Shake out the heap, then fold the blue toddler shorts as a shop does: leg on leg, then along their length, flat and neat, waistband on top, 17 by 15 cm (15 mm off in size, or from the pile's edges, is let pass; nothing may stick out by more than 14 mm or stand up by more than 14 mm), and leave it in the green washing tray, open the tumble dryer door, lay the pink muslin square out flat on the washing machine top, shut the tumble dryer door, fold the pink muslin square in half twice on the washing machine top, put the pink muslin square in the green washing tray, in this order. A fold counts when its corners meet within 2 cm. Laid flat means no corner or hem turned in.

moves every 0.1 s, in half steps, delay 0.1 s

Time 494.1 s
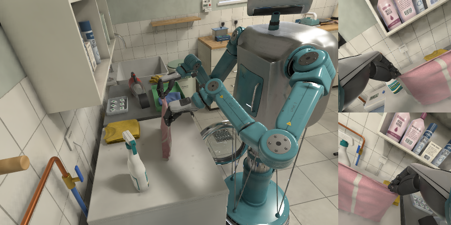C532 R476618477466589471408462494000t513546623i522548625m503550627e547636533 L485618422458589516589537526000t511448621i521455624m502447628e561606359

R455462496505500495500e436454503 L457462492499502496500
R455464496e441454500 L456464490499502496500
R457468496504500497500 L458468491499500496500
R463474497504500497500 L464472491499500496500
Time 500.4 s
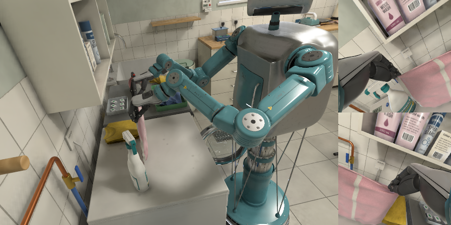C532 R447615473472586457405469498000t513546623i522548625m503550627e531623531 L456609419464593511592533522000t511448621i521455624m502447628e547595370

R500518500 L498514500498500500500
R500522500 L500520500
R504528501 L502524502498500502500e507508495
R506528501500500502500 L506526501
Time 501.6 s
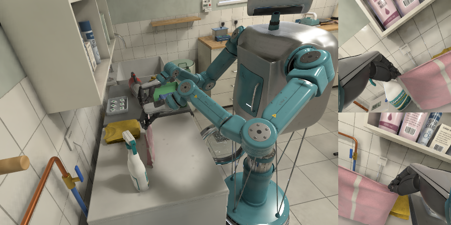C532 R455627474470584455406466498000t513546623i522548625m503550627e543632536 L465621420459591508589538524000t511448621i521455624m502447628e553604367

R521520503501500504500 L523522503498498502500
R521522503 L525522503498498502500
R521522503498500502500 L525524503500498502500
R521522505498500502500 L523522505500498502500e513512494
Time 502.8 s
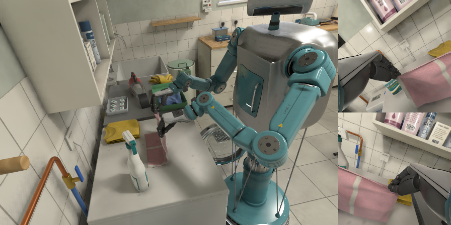C532 R468640476465582454409459498000t513546623i522548625m503550627e560641541 L479635423453588505586544527000t511448621i521455624m502447628e563614365

R519522504500500502500 L523524503498498502500
R521522503 L523524503
R521522503498500502500 L523524503501500504500
R519522504499502504500 L523524503501500504500
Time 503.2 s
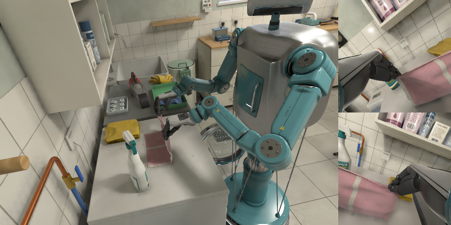C532 R472645476464581454409458498000t513546623i522547625m503550627e566642542 L484640424452587504585546527000t511448621i521455624m502447628e566617365

R519522506 L523524503498498502500
R521522503500500502500 L521524503498498502500e510508499
R519522504498500502500 L521524505
R519522504498500502500 L523524503498498502500
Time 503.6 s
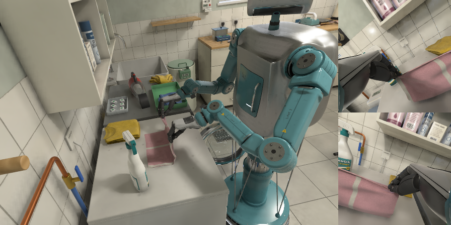C532 R476649477462580454410456499000t513546623i522547625m503550627e572644543 L489645424449586503583548528000t511448621i521455624m502447628e569620365

R519522504501500504500e527502508 L523522503499498504500
R521522505501500504500e527502508 L523522503
R521522505e529502506 L523524503500498502500
R521520503498500502500e529504502 L523524503498498502500
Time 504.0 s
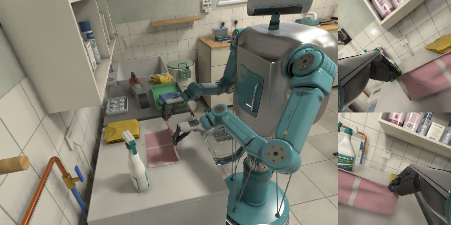C532 R480654478460579454411454499000t513546623i522547625m503550627e578644544 L493649425447585502582550528000t511448621i521455624m502447628e573623365

R519520504499500504500e529502502 L523524503499498504500
R519520504 L521524503499498504500
R519520506498500502500 L521524503
R521520505498500502500 L523522505498498502500
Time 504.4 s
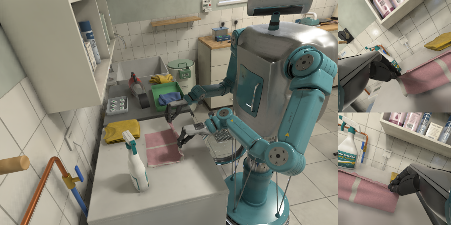C532 R484658478458578453412453499000t513546623i522547625m503550627e584645545 L498654426445584501580552530000t511448621i521455624m502447628e576626366

R519520504499500504500 L523522505498498502500
R519520504 L523522503501496504500
R517518504500500502500 L521522503
R515516504500500502500 L518518502498498502500
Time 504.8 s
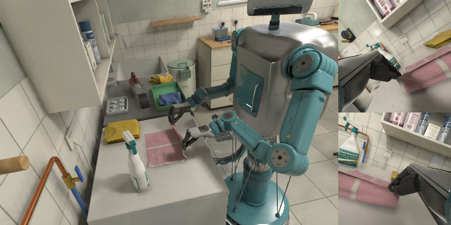C532 R488662479457577452413451500000t513546623i522547625m503550627e590645545 L502659427443582500578554531000t511448621i521455624m502447628e579629367

R512512502 L512514502
R508508503498500502500 L508510501498498502500
R504504501 L504506499
hold
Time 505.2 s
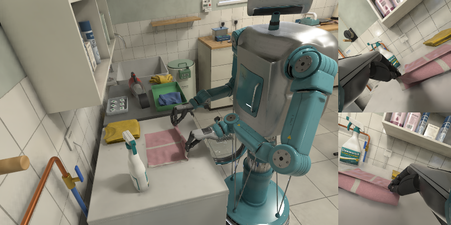C532 R490665480456576452414449500000t513546623i522547625m503550627e592645544 L505662427442582498577555531000t511448621i521455624m502447628e581630368

hold
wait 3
R502502502 L504502499
R504504501 L506504501
R508506503500502502500 L510508503
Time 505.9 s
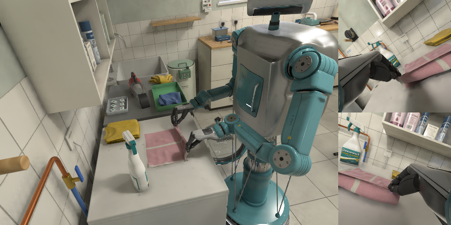C532 R491665480456576452414449500000t513546623i522547625m503550627e593645544 L505662427442582498577555531000t511448621i521455624m502447628e581630368

R512506502 L512510502500500502500
R514508502 L517512504
R516508502500500502500 L519512504500500502500e506502499
R517510504501500504500 L519514504500500502500
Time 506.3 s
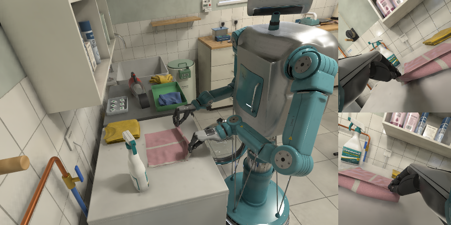C532 R494666480454575452414448500000t513546623i522547625m503550627e597645543 L509664428441581499576556532000t511448621i521455624m502447628e583631369

R519510504501502504500 L518514502
R519510504 L519514504500500502500
R518508502500500502500 L519512504
R519508504500500502500 L519514504
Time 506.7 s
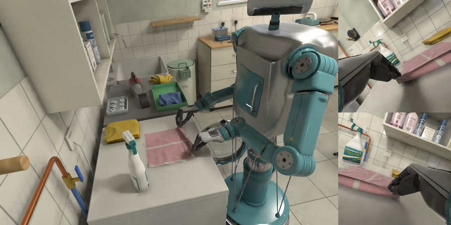C532 R498668481453574453415447501000t513546623i522547625m503550627e602644542 L512667429440580499576557532000t511448621i521455624m502447628e585632369

R519510504 L519514504
R519508504 L516514502
R516506502 L514512502
R510504503 L510508503498500500500
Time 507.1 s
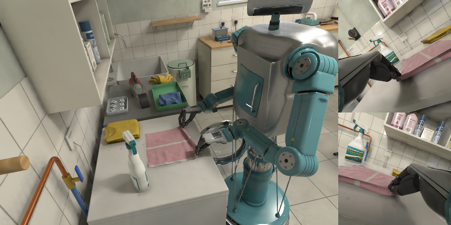C532 R501670481452574453416446501000t513546623i522547625m503550627e607643541 L516670429440580499576557532000t511448621i521455624m502447628e588633370

R508504501 L506506501
R504502501
hold
hold
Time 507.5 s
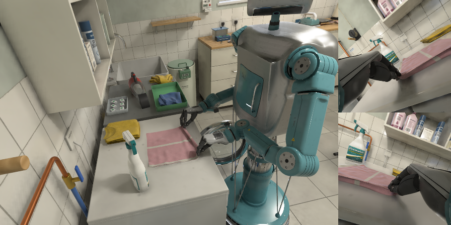C532 R502670481452574453416446501000t513546623i522547625m503550627e608643541 L517671429440580498575558531000t511448621i521455624m502447628e588634370

R500500500
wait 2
Rt506525487i497483491m502488492 Lt507480490i497515492m503513493
Rt504508495i498496497m501499496 Lt505497498i499501498m502503496
Rt503488501i500513501m501513500 Lt504515502i501484503m501492499
Rt504483501i501516501m502515499 Lt504522503i500484501m500489498
Rt504477502i500517501m502515499 Lt505525504i500480502m501489498
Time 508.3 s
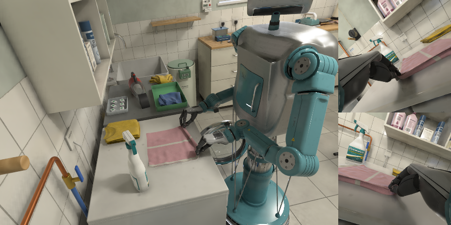C532 R503670481452574453416446501000t512544622i521553625m503557627e608643541 L517671429440580498575558531000t511449620i521454623m503441627e588634370

Ri499512500m501508498 Lt507531505i500473503m501491498
Rt500494501i499505500m501503500 Li499483501m500497499
Rm500499500 Lt500505500i500496500
Rt500502500i500499500 Lt498497499i500503500m500502500
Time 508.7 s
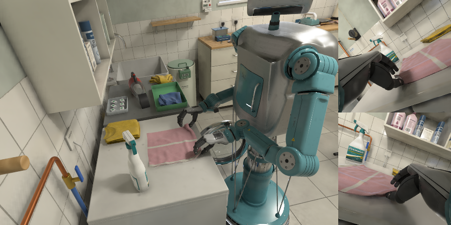C532 R502670482452574453416446501027t515525624i521567625m504568625e608643541 L517671429440580498575558531033t517478625i521429625m504432625e588634370

Rt500502500 Lt498494500i500505501
Lt499496500i500503500
hold
hold
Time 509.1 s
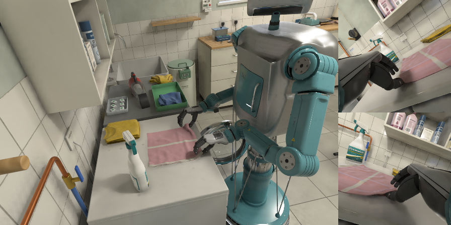C532 R502670482452574453416446501024t515527624i521566625m504566625e608643541 L517671429440580498575558531024t515473624i521433625m504434625e588634370

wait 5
R502500500 L502500502
R506500501 L506500501
R510500501 L508500501
R512498502 L510498501
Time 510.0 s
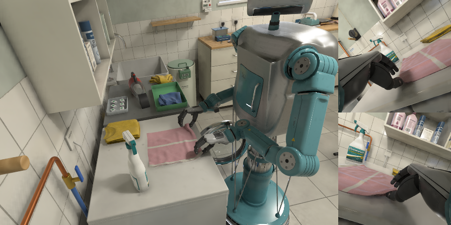C532 R504670482452574453416446501024t515527624i521566625m504566625e609642541 L517671430440580498575558531024t515473624i521434625m504434625e589634370

R514498502 L512498502
R517498504 L514498502
R519498504 L514498502
R519500504 L514498502
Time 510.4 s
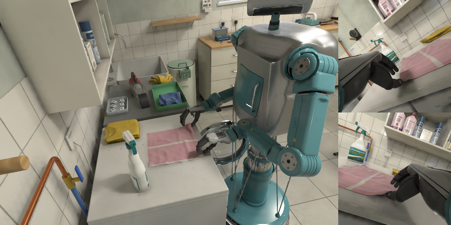C532 R507670482452574453416446501024t515527625i521566625m504566625e613641541 L520670430440580498575558531024t515473624i521434625m504434625e590634370

R516498502 L515500504e500500500
R517498504 L515500504
R517498504 L514498502
R519500504 L514498502500498500500
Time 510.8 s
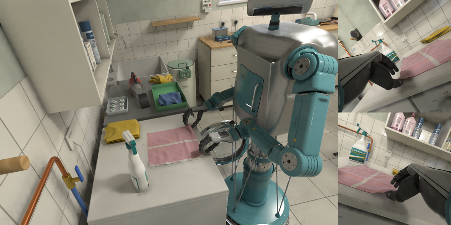C532 R511670483452574453416446501024t515527624i521566625m504566625e616639541 L523670431440580498575558531024t515473624i521434625m504434625e591634370

R518498502 L514498502
R517498504 L515498504
R515500504 L514500502
R514500502 L510500503
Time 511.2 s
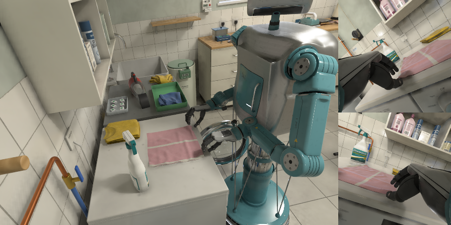C532 R514669484452574453416446501024t515527624i521566625m504566625e620638542 L526670431440580497575558532024t515473624i521434625m504434625e593635370

R512500500498500500500 L508498501
R506498501 L506498501
R502500502
hold
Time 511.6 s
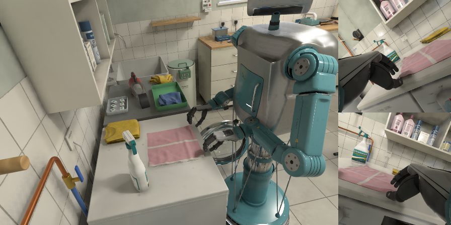C532 R516669484452574452416446501024t515527624i521566625m504566625e622637541 L528669431440580497575558532024t515473624i521434625m504434625e593635370

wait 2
R508498501 L508500501
R517496504 L516496502
R521486505502500498500 L520486501
R519474507504500497500 L518478500
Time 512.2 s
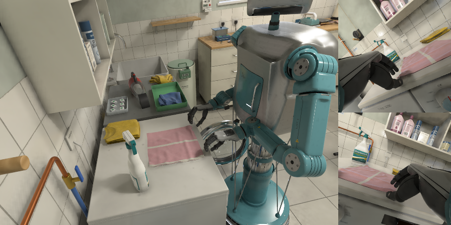C532 R518669484452574452416446501024t515527625i521566625m504566625e624635542 L530669432440580498575558532024t515473624i521434625m504434625e595635370

R507464507511498492500 L510482501
R495464507519498489500e469508539 L504492499
R492476503515498492500e470508528
Re487504510
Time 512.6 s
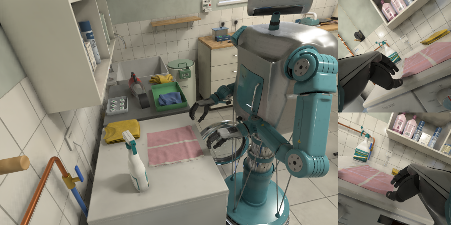C532 R519662486457580459413451496024t515527625i521566625m504566625e621636548 L532666432440580497575558532024t515473624i521434625m504434625e595635369

L500500500
hold
hold
R498496502504500497500 L496500499501502496500
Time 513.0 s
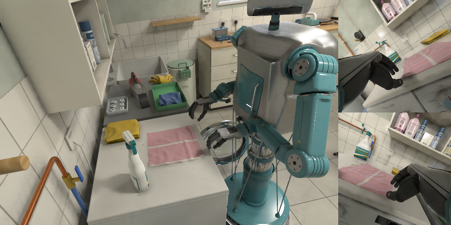C532 R519662486457581460413452495024t515527625i521566625m504566625e620636548 L532666432440580497575558532024t515473624i521434625m504434625e595635369

R494492503507500495500 L494498497501504490500
R488486502511498492500 L485496492500504486500e482486484
R480480503513498488500 L476492487502506482500
R473472506516498486500 L470488484501506476500
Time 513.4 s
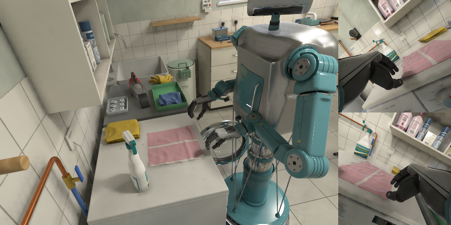C532 R517659487462586465410457491024t515527625i521566625m504566625e614638550 L529665430448585500581550530024t515473624i521434625m504434625e592632366

R469468506520498485500 L465482481498508472500
R464468505520500487500 L463474479497508474500
R462468505519500489500 L463466479495508476500
R464468505517500490500 L465462479495508478500
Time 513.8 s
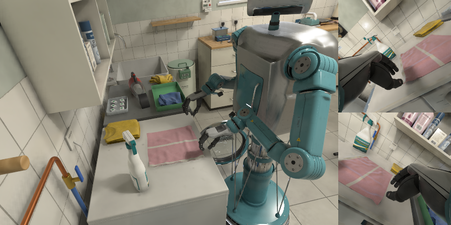C532 R510653489471593478407467485024t515527625i521566625m504566625e598643548 L522661426464593500591534524024t515473624i521434625m504434625e585627362

R464468505517502490500 L465462481497506480500e459466481
R466470503515502490500 L467460482498504484500e462466485
R468470502511502490500 L467458482498504488500e466470488
R470470504509502491500 L470458484498504488500e469472492
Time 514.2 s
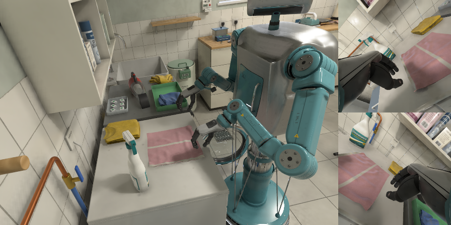C532 R503647490477597488404475483024t515527625i521566625m504566625e582645542 L516652422476597500595524520024t515473624i521434625m504434625e578620359

R472470502509502491500 L472458486497502490500
R472470502509502493500 L472456486497502490500
R474474502509502493500 L474456485499502490500
R476476501507502493500e442486490 L476458487499502492500
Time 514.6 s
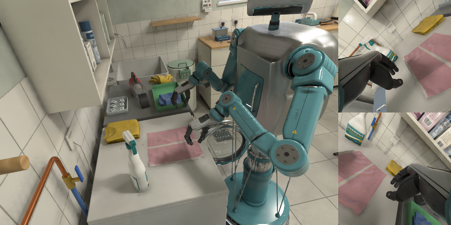C532 R498641490483598494403482483024t515527625i521566625m504566625e569644537 L510643419483599498597517518024t515473624i521434625m504434625e572615358

R480478501505502495500e446484501 L480464489499502494500
R484484502503500495500e457486508 L485474492499502496500
R488490502504500497500e469488506 L489482495
R494494501e482492504 L494490497500500498500
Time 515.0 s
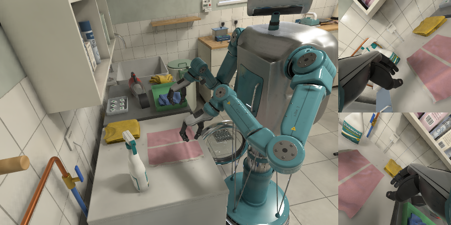C532 R494637491486599498402486483024t515527625i521566625m504566625e559641537 L507637417486599498598514516024t515473624i521434625m504434625e568612357

hold
hold
hold
L497504494500504502500t500496500i500504500m500504500
L494508487501508506500
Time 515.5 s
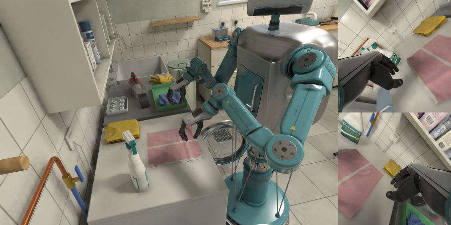C532 R494637491486599498402486484024t515527625i521566625m504566625e559641538 L507637417487599498598513516024t515472624i521434625m504434625e568611357

L491514477499514508500t500496500i500504500m500504500
L486520472499518510500t500496500i500504500m500504500
L482526468500522514500t500496500i500504500m500504500
L479528464502526516500t500496500i500504500m500504500
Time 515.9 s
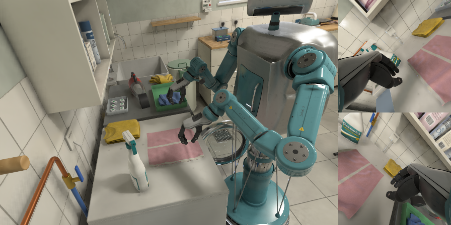C532 R494637491486599498402486484024t515527625i521566625m504566625e559641538 L504640412481598500598519506014t515467624i521439625m504439625e577609350

L477530465502528516500t500496500i500504500m500504500
L476532469502526516500t500496500i500504500m500504500
L476536475500526516500t500496500i500504500m500505500
L475534477502526516500t500496500i500505500m500505500
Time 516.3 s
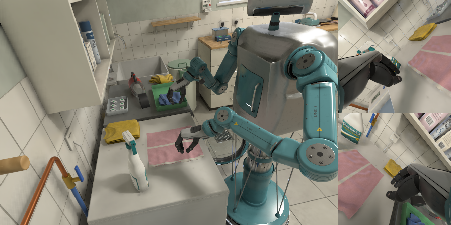C532 R494637491486599498402486484024t515527625i521566625m504566625e559641538 L499647406470595505595530487004t515463624i521444625m504444625e586606345

L475534481504526516500t500496500i500505500m500505500
L476534483506526517500m500501500
L474538485508526517500t500492497i500505498m500503499
L474538485508526517500t502481492i499513494m500506497
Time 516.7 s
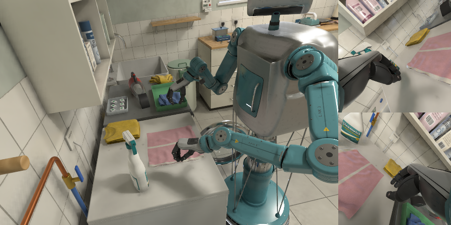C532 R494637491486599498402486484024t515527625i521566625m504566625e559641538 L493654402461591514586541471000t515459625i521448626m504448625e588606344

L472538488508526517500t502478490i499514493m500508496
L472538490508524517500t502488496i499509497m500504499
L474536489508522515500t501497499i499503499m500500501
L477530491506520513500t501500500i498501500m500499501
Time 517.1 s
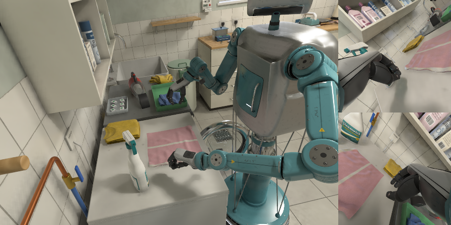C532 R494637491486599498402486484024t515527625i521566625m504566625e559641538 L487662400454585527574553459000t515456623i523449625m504451624e584607346

L483524494503516510500t500499499
L488518498503510506500
L494508499503504504500t500498499
L498504500500502502500i500502499
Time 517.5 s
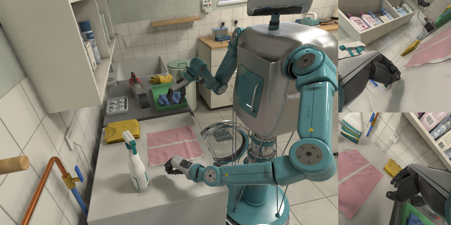C532 R494637491486599498402486484024t515527625i521566625m504566625e559641538 L483667399452581534566559454000t515458623i521448626m504450625e580609348

hold
L500500500
hold
hold
R500500502 L500492500500496498500
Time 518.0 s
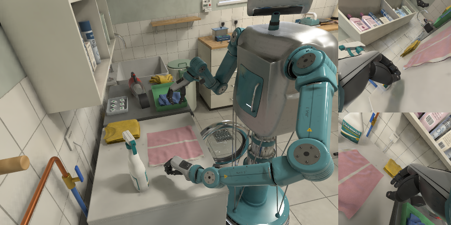C532 R494637491486599498402486484024t515527625i521566625m504566625e559641538 L483667399452581534566559453000t515458623i522448625m504450625e580609348

R499500504 L502484500499492494500
R497498506 L504474499497486492500
R495498511 L508466499495482491500
R496498517498500502500 L516460496494476489500
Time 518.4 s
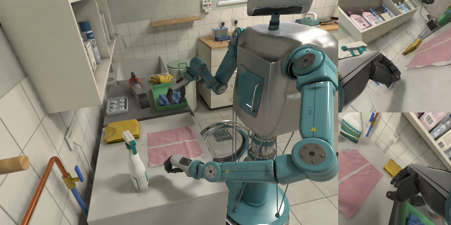C532 R494637492486599498402486484024t515527625i521566625m504566625e559641539 L484662398453584528573554458000t515458623i522448625m504450625e583607346

R495498521 L524458495494474487500
R495498523 L533464491494474485500t501497499i499503499
R493498525500500502500 L537468489494474485500e528486484
R494498527 L541476488494472487500e526488486
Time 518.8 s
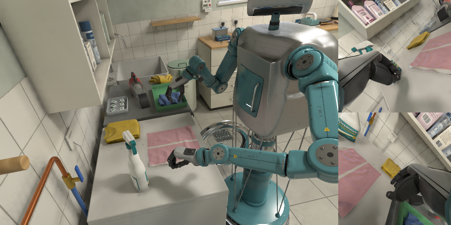C532 R492636497485599497403484484024t515527625i521566625m504566625e560641542 L491654396458589516585545471000t515458623i521448625m504450625e590605343

R492496529498500502500 L545484486494474489500t501497500e529490490
R492496533499500504500 L554492481497480496500
R493498535 L566498477501488508500
R493500535501500504500 L573504476504496516500t500497499i500502499
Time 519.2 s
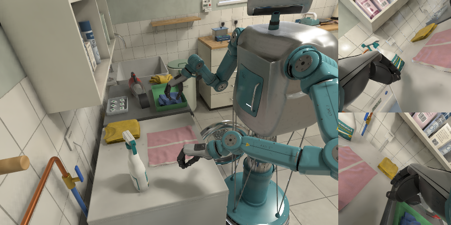C532 R491636504483598497403482484024t515527625i521566625m504566625e562640548 L502652392458591508589542484000t515458624i521448625m504450625e600603340

R492498531499500504500 L575504476504502518500
R494498529499500504500 L578506477502502516500
R494498529501500504500 L578506477502502514500e565458489
R494498529501500504500 L577508475502502514500
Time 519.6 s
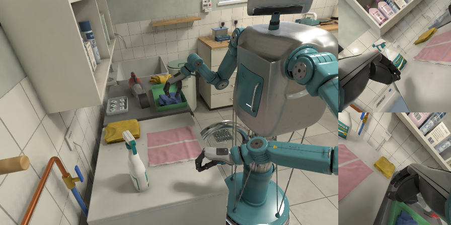C532 R489635510480598496404479483024t515527625i521566625m504566625e565639552 L518652387448585510583553484000t515457624i521448625m504450625e616596338

R494498527 L577510473502502514500
R496498527500500502500 L577510475502500512500
R494500527501502504500 L578510477504502512500
R494500527 L576510478504502512500
